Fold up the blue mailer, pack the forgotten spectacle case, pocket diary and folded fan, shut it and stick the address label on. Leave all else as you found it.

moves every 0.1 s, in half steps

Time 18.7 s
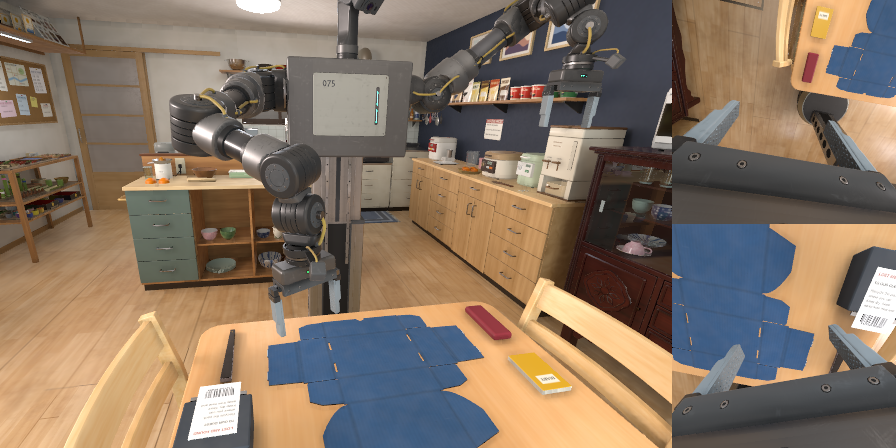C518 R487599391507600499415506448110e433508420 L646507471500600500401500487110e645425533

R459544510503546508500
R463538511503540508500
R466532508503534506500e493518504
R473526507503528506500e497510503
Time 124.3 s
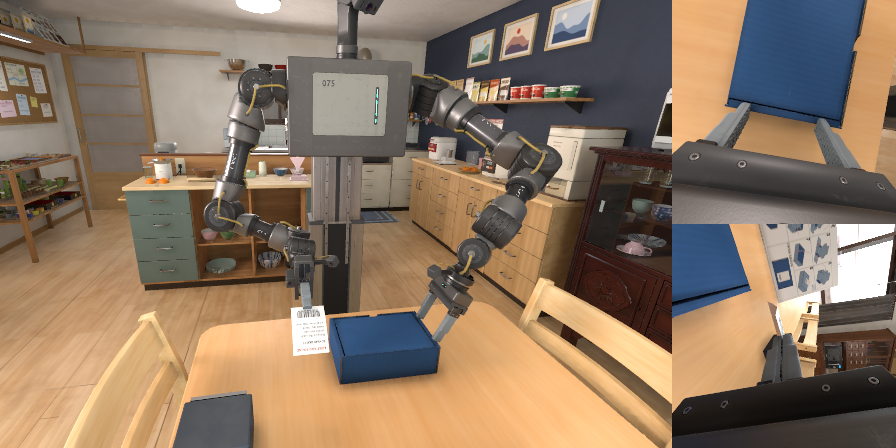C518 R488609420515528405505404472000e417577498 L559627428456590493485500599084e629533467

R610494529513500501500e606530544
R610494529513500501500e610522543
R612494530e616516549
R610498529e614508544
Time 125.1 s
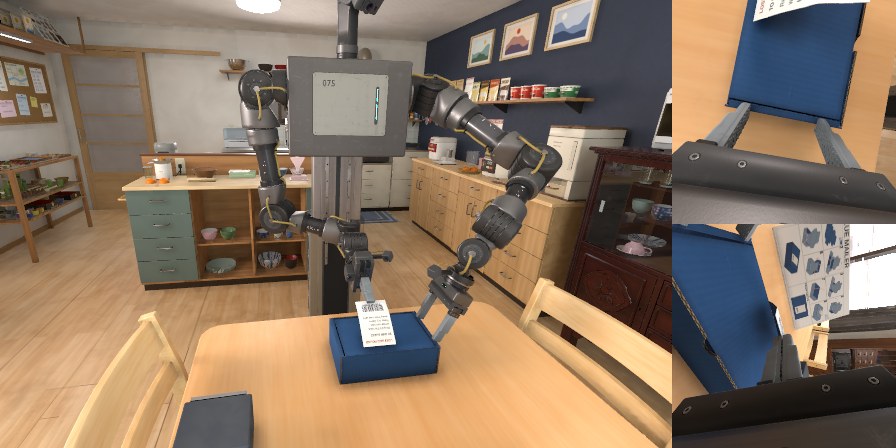C518 R524612431515534407505406467000e455581512 L559627428456590493485500599084e629533467

R501540510503500500500e506500506
R497544514
R497544514
R499542513
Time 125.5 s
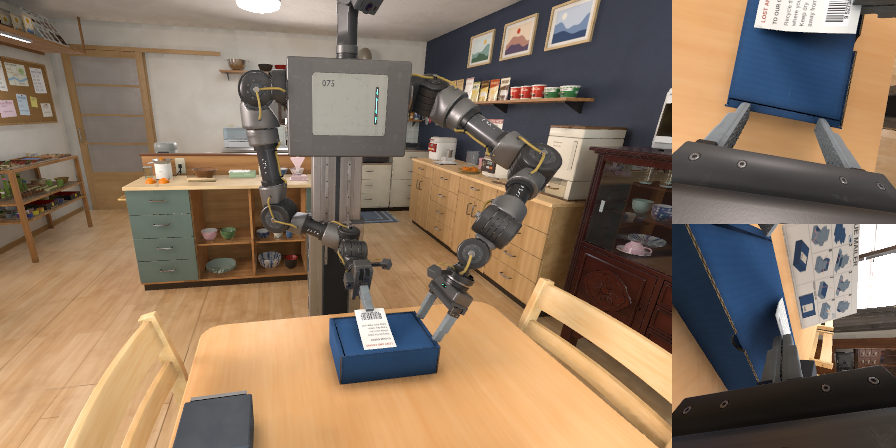C518 R523620434515535407505406466000e457581513 L559627428456590493485500599084e629533467

R500532506
R500524503
R500512497
R500506497500500500513
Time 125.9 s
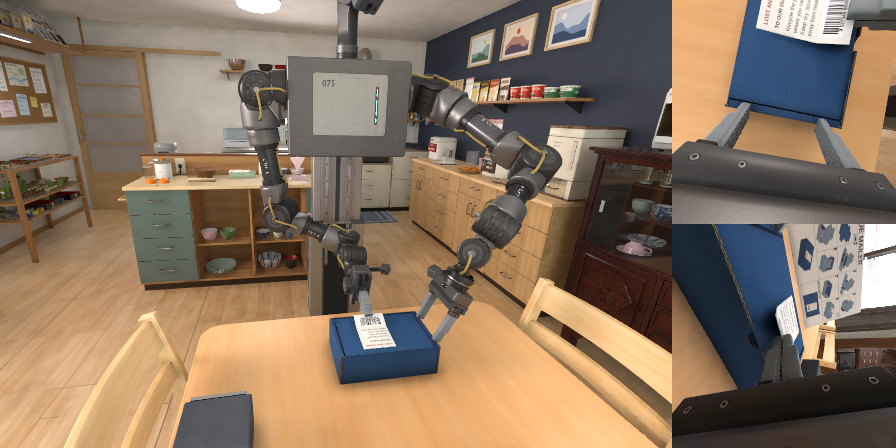C518 R523624435515535407505406466000e457581514 L559627428456590493485500599084e629533467

R500500497
R500498497
R500498497
hold
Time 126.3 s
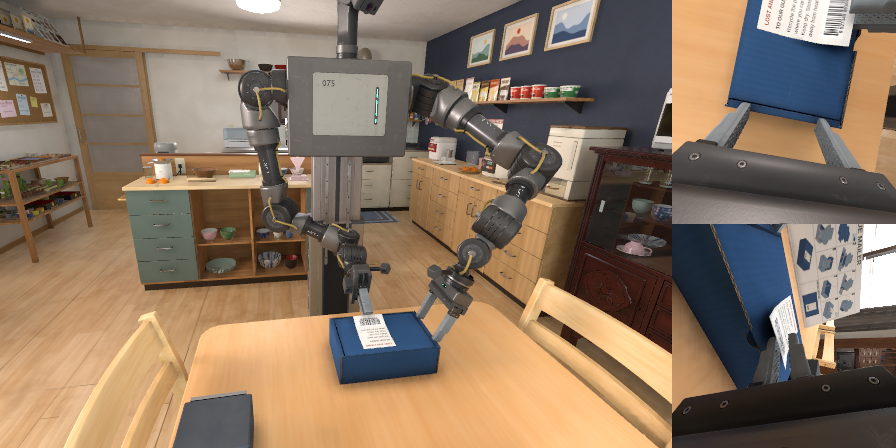C518 R523623435515534407505406466013e457581514 L559627428456590493485500599084e629533467

hold
hold
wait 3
R503500497
hold
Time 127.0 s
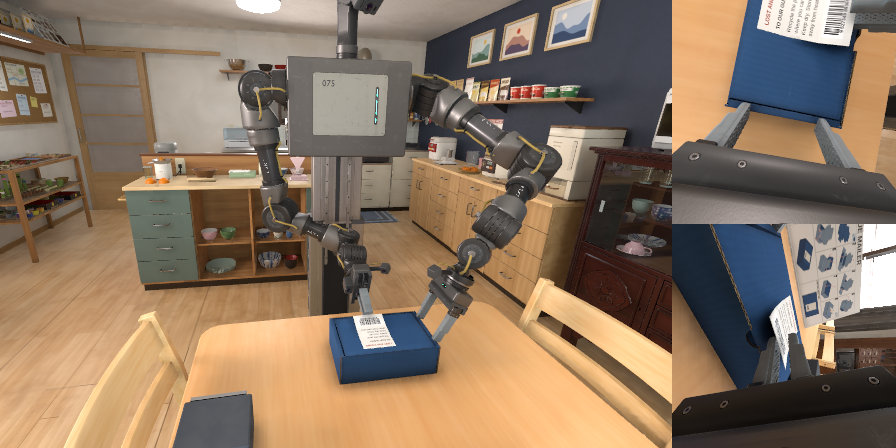C518 R523623435515534407505406466013e457581514 L559627428456590493485500599084e629533467

hold
R500502497
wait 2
R499502507
R497500520
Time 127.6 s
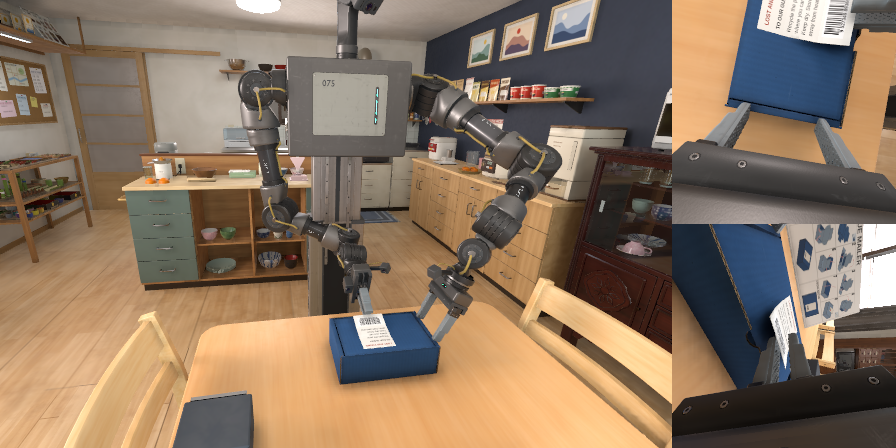C518 R523623435515534407505406466013e457581515 L559627428456590493485500599084e629533467

R496498530
R494496534
R493492530
R490486521
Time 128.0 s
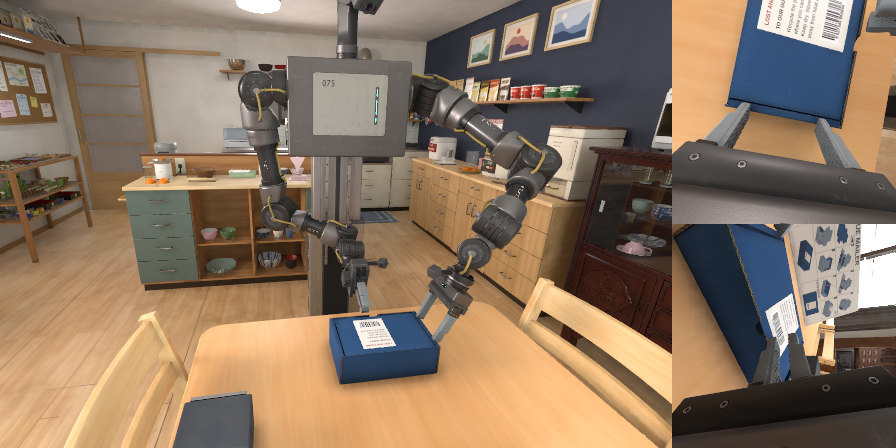C518 R522622442515534407505406466013e455581519 L559627428456590493485500599084e629533467

R487476510
R490470501
R494478494
R497492494
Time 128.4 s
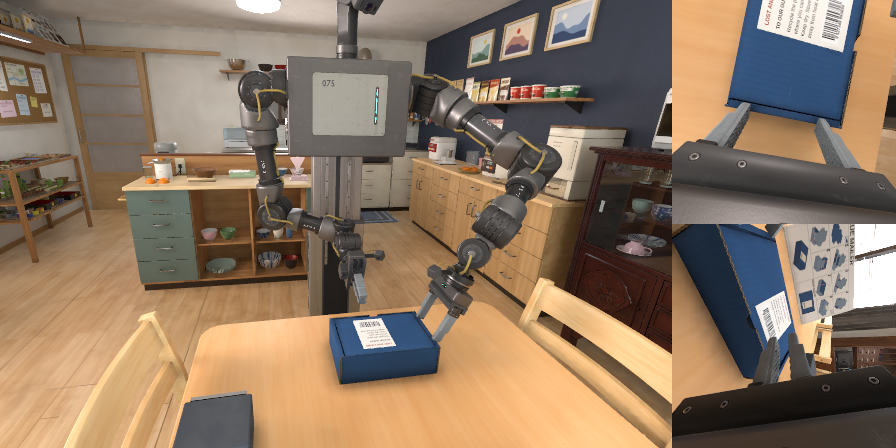C518 R520617444515535407505406466013e452581521 L559627428456590493485500599084e629533467

hold
hold
R510502470513492504487
R520500444523484509500
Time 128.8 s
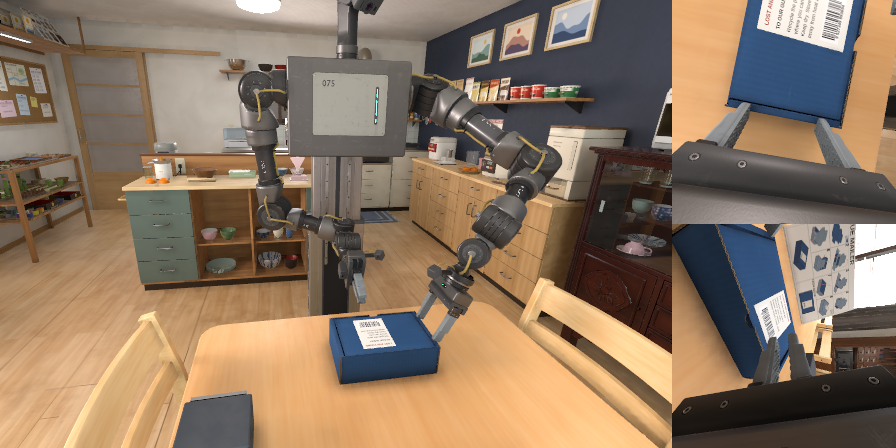C518 R520617442516537408506407464013e451581520 L559627428456590493485500599084e629533467

R523498424530478510500
R524500425532476510500
R522502425532474510500
R519504425532474510500
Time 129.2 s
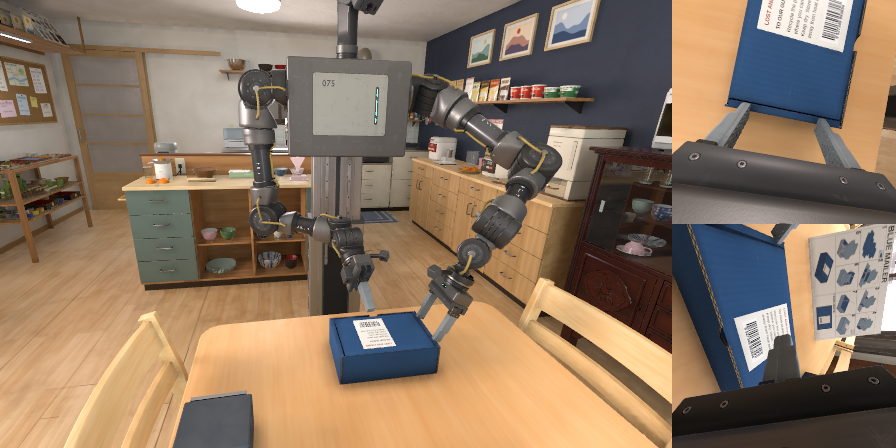C518 R524616429526555421519417448000e448581506 L559627428456590493485500599084e629533467

R515508424531476511500
R512512424531478511500
R512530429527482510500
R509546438521486507500
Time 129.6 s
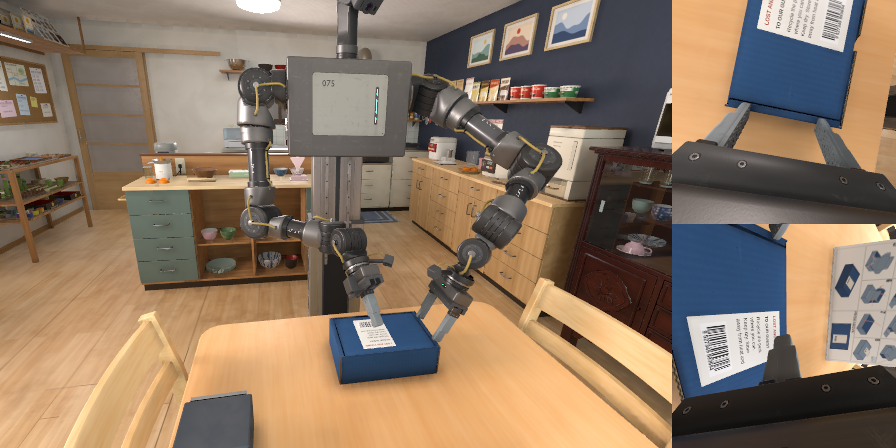C518 R527618414531571437533430437000e447579491 L559627428456590493485500599084e629533467

R507548462
R504534482506496500500
R503524497
R501520499
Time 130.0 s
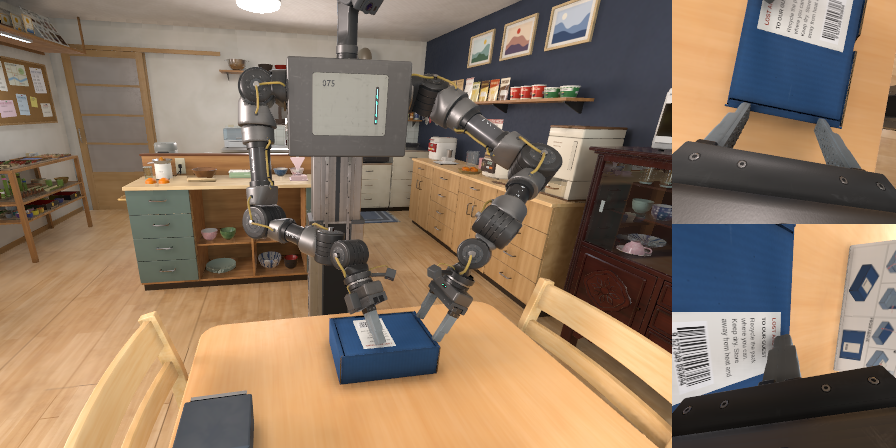C518 R527625410532575442537433435000e449579489 L559627428456590493485500599084e629533467

hold
R501512499
hold
hold
R498510521e494506520
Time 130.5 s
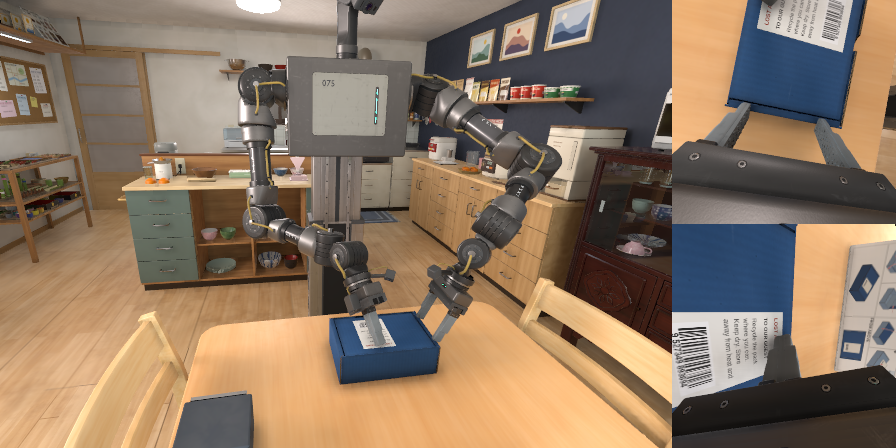C518 R527626410533574441536433435000e449579489 L559627428457590493485500599084e629533467

R493508544e486510534
R490510564
R490510566
R491510565
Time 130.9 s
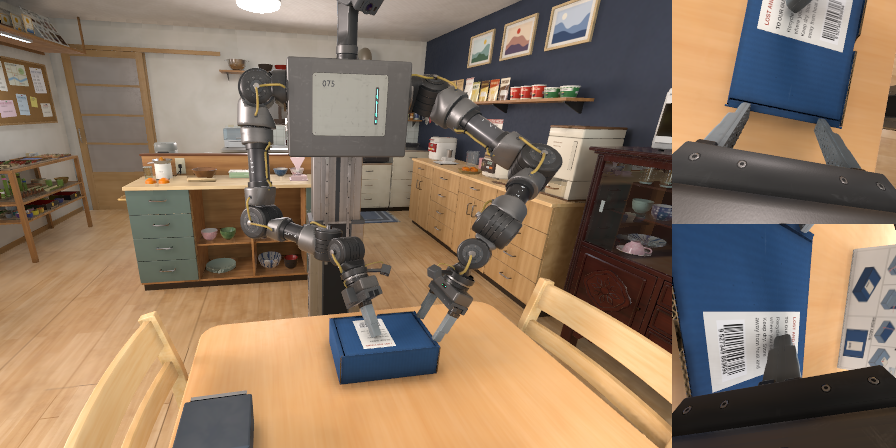C518 R526626419533574441536432436000e446580495 L559627428456590493485500599084e630533467

R491510562
R491510562
R491510562
R494510545
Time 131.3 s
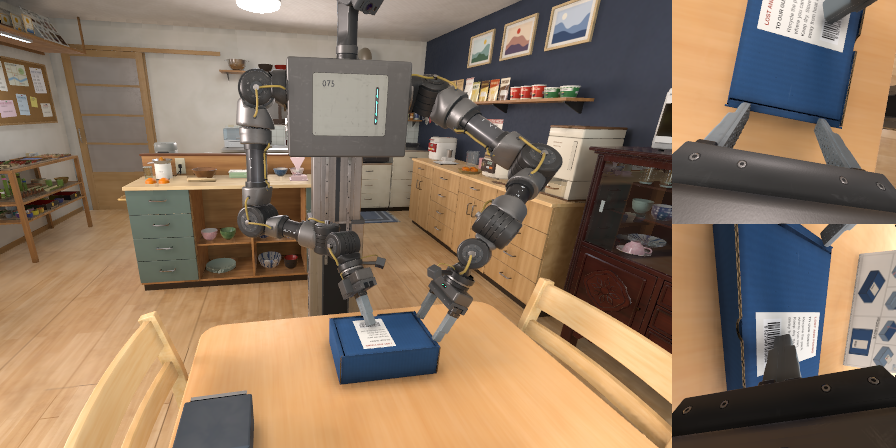C518 R524626430533574441536433436000e442581501 L559627428456590493485500599084e630533467

R496510527
hold
hold
hold
hold
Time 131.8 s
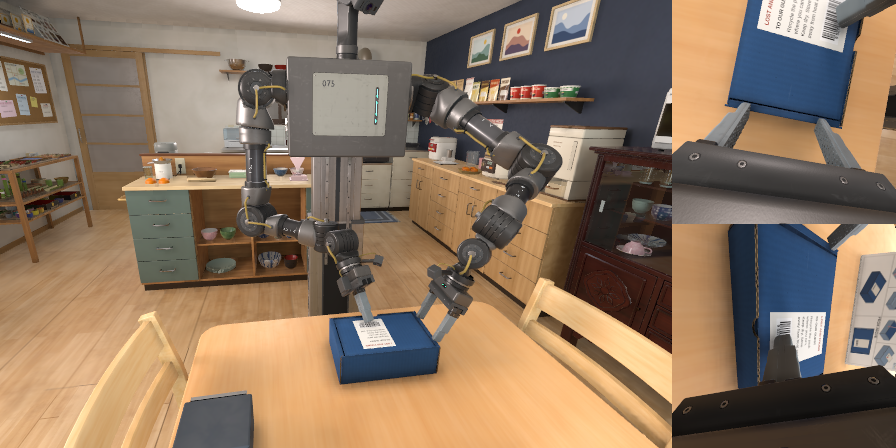C518 R523626433533574441536433436000e441581503 L559627428456590493485500599084e630533467

R477474503506496503500
R452444500507492504540 L504520504
R424434491507490504540 L513490504
R407448485507488504540 L523458509
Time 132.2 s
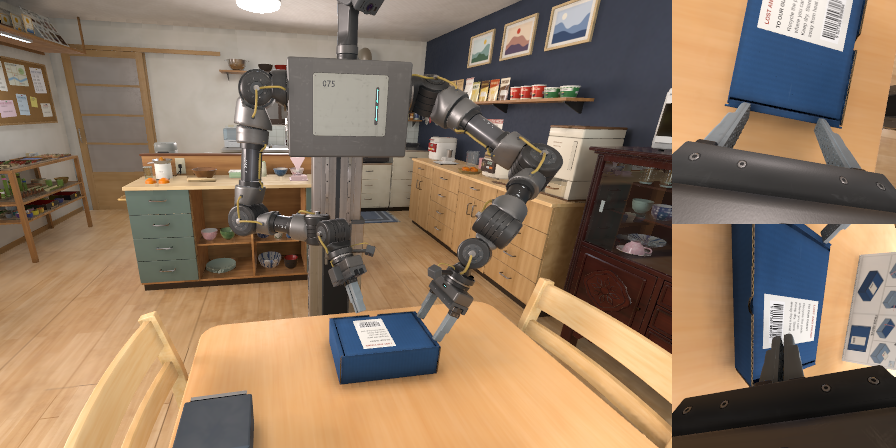C518 R516618434534576445540435435010e433581502 L559627429457590494485500599084e630532467

R404462485506490503540 L532434510e544452510
R414466490506492503540e442488541 L542436517e547450516
R422470493504492501531 L547446521
R428472493504492501500e480494525 L547456521
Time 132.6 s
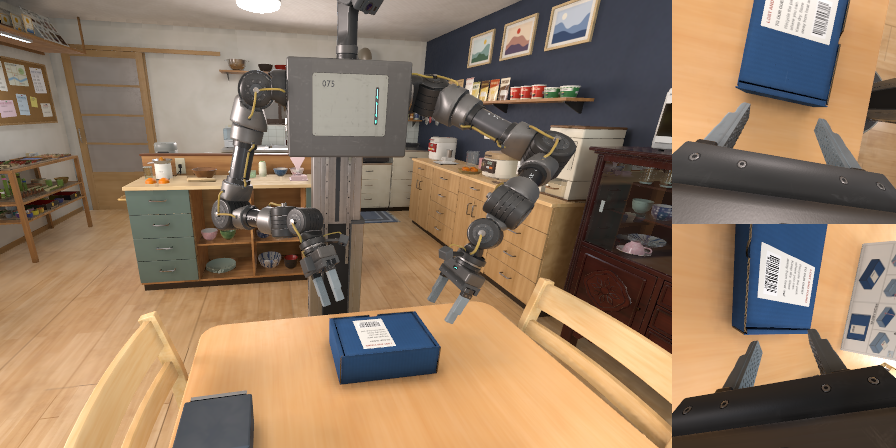C518 R498611431535579450545439435068e420578508 L567615432459591493484501599084e639524471

R432478491503492503500e469490486 L545462517
R431478490504492504500e445478439 L547464519
R418474488506490503500e417460405 L555454521
R411472490507490504500 L558450524
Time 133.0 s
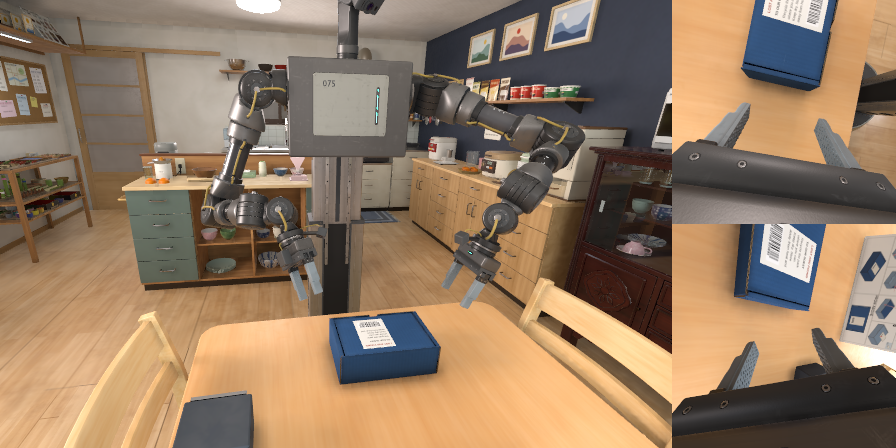C518 R484606429536580453549440437070e410575500 L576607435458591493484501599084e647517477

R436484495 L540466517
R473496498 L516486507
R499502501
hold
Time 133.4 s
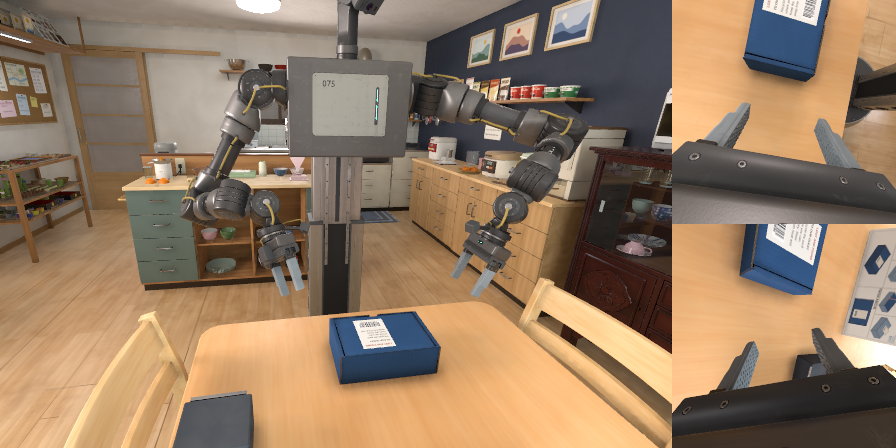C518 R476603428536582455552443437070e402570493 L582603438458591493485500599084e651513481

hold
hold
hold
hold
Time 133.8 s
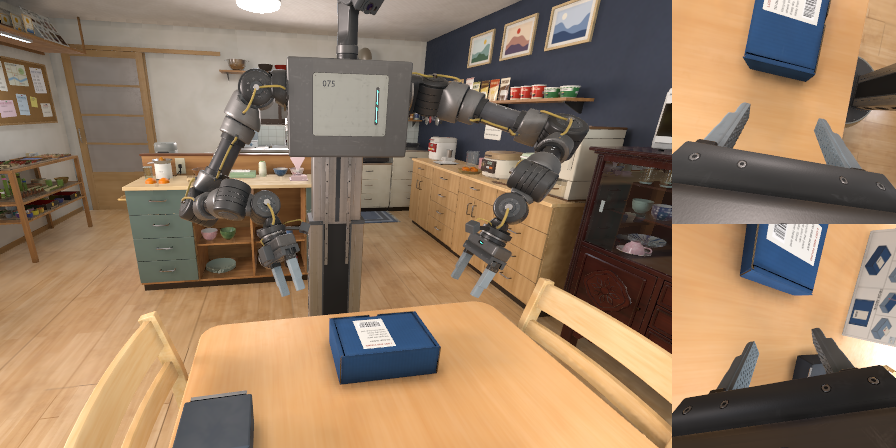C518 R476603428536582456552443437070e402570492 L582603437458591493485500599084e651513481

R500500503
R499500504
hold
hold
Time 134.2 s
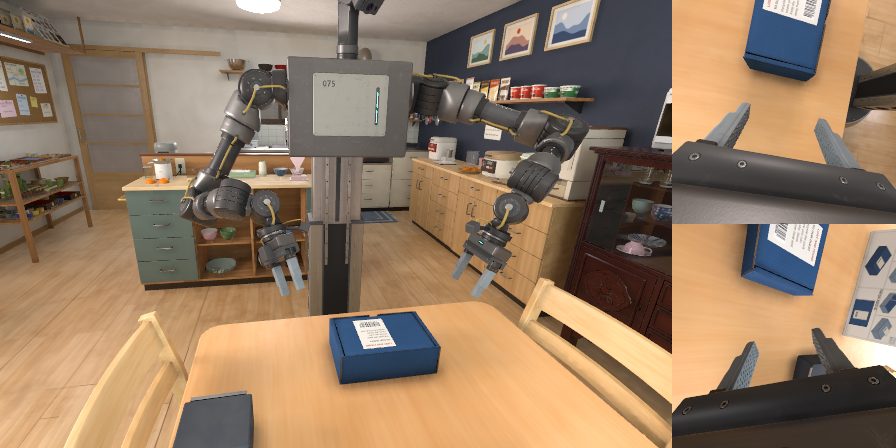C518 R476603429536582456552443437070e402570493 L582603437458591493485500599084e651513481

hold
hold
hold
hold
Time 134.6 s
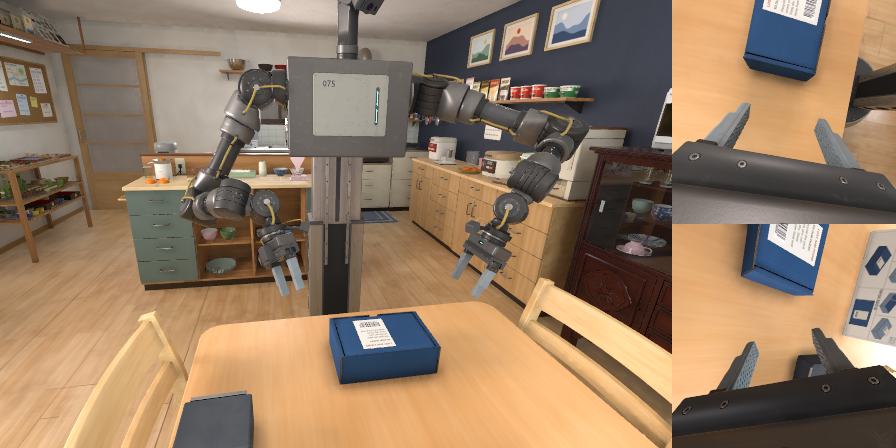C518 R476603429536582456552443437070e402570493 L582603437458591493485500599084e651513481

hold
hold
hold
hold
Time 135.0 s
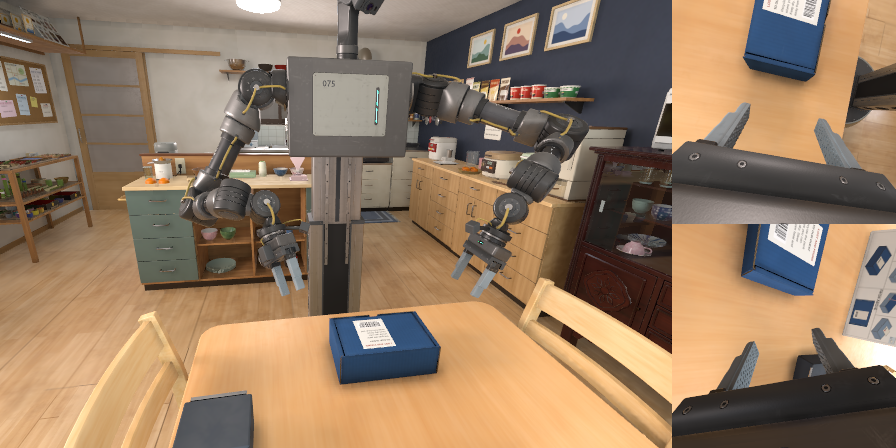C518 R476603429536582456552443437070e402570493 L582603437458591493485500599084e651513481

done
